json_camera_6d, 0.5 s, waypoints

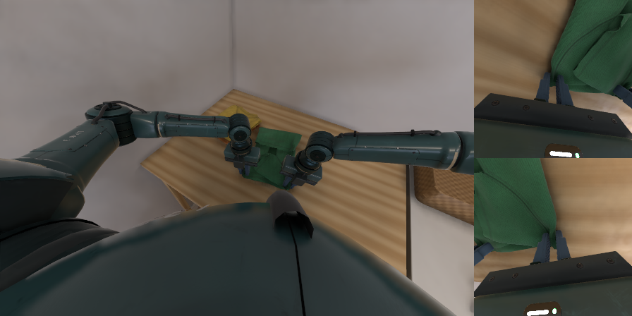R 184 92 561, -11 57 81, 94 33 -11, 13. L 28 50 594, 11 64 76, 94 18 -28, 13. Base. Head 14 53. Camera 1277, 0 -61 -79
{"right": {"position": [0.184, 0.092, 0.561], "rotation": [0.331, -0.750, 0.572, 0.937, 0.330, -0.110], "gripper": 0.013}, "left": {"position": [0.028, 0.050, 0.594], "rotation": [0.318, -0.750, 0.580, 0.942, 0.182, -0.281], "gripper": 0.013}, "base": [0.000, 0.000, 0.000], "head": [0.248, 0.919]}

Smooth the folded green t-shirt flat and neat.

{"right": {"position": [0.180, 0.092, 0.564], "rotation": [0.332, -0.749, 0.573, 0.938, 0.326, -0.117], "gripper": 0.007}, "left": {"position": [0.031, 0.053, 0.595], "rotation": [0.318, -0.752, 0.577, 0.942, 0.183, -0.281], "gripper": 0.007}, "base": [0.000, 0.000, 0.000], "head": [0.248, 0.918]}
